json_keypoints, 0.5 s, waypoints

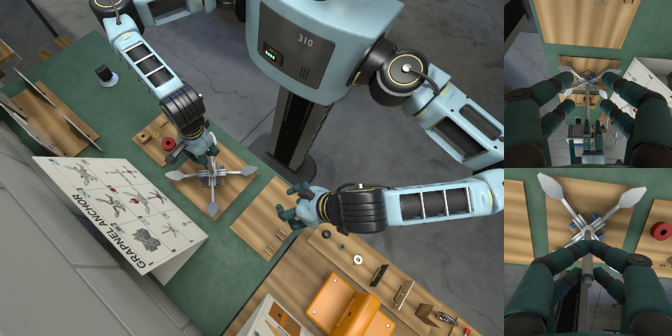R 405 -59 204, 0 0 -100, 10 -99 0, 0, tips 19 -3 130, 19 7 131, -19 12 130, -19 -14 130. L 369 218 239, 3 -46 -89, 100 7 0, 30, tips 18 23 131, 19 -23 131, -19 -24 131, -19 23 131. Base. Camera 561 230 843, -31 -22 -92, -63 77 3
{"right": {"points": [405.2, -58.6, 323.9, 404.1, -48.8, 203.9, 406.1, -68.7, 203.9], "thumb": [18.6, -3.1, 130.2], "index": [18.6, 6.6, 130.5], "middle": [-18.6, 12.1, 130.4], "ring": [-18.6, -13.6, 130.5]}, "left": {"points": [365.2, 273.8, 344.8, 393.8, 219.9, 238.6, 344.3, 216.6, 238.5], "thumb": [18.3, 22.7, 131.3], "index": [18.6, -23.2, 130.7], "middle": [-18.6, -23.7, 130.9], "ring": [-18.6, 23.2, 131.2]}, "base": [0.0, 0.0, 0.000]}

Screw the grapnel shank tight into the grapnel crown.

{"right": {"points": [392.9, -77.1, 324.1, 402.3, -72.8, 204.1, 384.0, -80.8, 204.0], "thumb": [18.6, 15.9, 118.8], "index": [18.6, -21.8, 111.1], "middle": [-18.6, -16.9, 112.7], "ring": [-18.6, 15.9, 113.5]}, "left": {"points": [365.1, 273.3, 344.4, 393.7, 219.5, 238.1, 344.1, 216.2, 238.0], "middle": [-18.6, -23.6, 131.0], "ring": [-18.6, 23.3, 131.2]}}
